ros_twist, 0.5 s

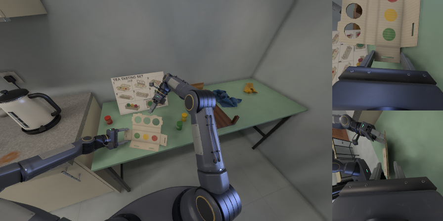R 575 -80 180, -28 64 -72, 73 -35 -59, 35. L 532 106 48, 41 -76 -51, -54 26 -80, 72. Camera 53 -23 671, 70 -21 -69, -29 -96 0

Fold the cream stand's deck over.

right_twist: {linear: {x: -0.046, y: 0.022, z: -0.071}, angular: {x: 0.00, y: 0.00, z: 0.00}}
right_gripper: {position: 0.035}
left_twist: {linear: {x: 0.000, y: 0.001, z: 0.000}, angular: {x: 0.00, y: -0.01, z: 0.00}}
left_gripper: {position: 0.061}
